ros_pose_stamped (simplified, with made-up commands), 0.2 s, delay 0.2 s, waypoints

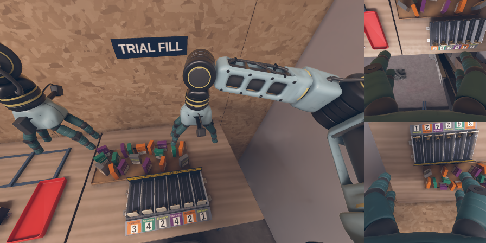R 407 -66 442, 0 0 -100, 0 100 0, 112, tips 19 -66 131, 19 66 131, -19 66 131, -19 -66 131. L 382 284 487, 0 0 -100, 0 -100 0, 112, tips 19 66 131, 19 -66 131, -19 -66 131, -19 66 131. Base. Head -5 45. Camera 136 -6 790, 70 -6 -71, -8 -100 0
right_pose: {position: {x: 0.4072, y: -0.0658, z: 0.4420}, orientation: {x: 0.000, y: -1.000, z: 0.000, w: 0.001}}
right_gripper: {position: 0.1117}
right_thumb: {thumb_x: 0.0186, thumb_y: -0.0658, thumb_z: 0.1312}
right_index: {index_x: 0.0186, index_y: 0.0657, index_z: 0.1312}
right_middle: {middle_x: -0.0186, middle_y: 0.0657, middle_z: 0.1312}
right_ring: {ring_x: -0.0186, ring_y: -0.0657, ring_z: 0.1312}
left_pose: {position: {x: 0.3821, y: 0.2838, z: 0.4866}, orientation: {x: 1.000, y: 0.001, z: -0.001, w: 0.000}}
left_gripper: {position: 0.1117}
left_thumb: {thumb_x: 0.0186, thumb_y: 0.0661, thumb_z: 0.1310}
left_index: {index_x: 0.0186, index_y: -0.0661, index_z: 0.1310}
left_middle: {middle_x: -0.0186, middle_y: -0.0661, middle_z: 0.1310}
left_ring: {ring_x: -0.0186, ring_y: 0.0661, ring_z: 0.1310}
base: {forward: 0.0000, left: 0.0000, turn_left: 0.000}
head: {pan: -0.084, tilt: 0.790}

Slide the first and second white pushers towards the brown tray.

right_pose: {position: {x: 0.4067, y: -0.0657, z: 0.4424}, orientation: {x: 0.000, y: -1.000, z: 0.000, w: 0.001}}
left_pose: {position: {x: 0.3814, y: 0.2840, z: 0.4869}, orientation: {x: 1.000, y: 0.001, z: -0.001, w: 0.000}}
base: {forward: 0.0438, left: -0.0226, turn_left: -0.007}
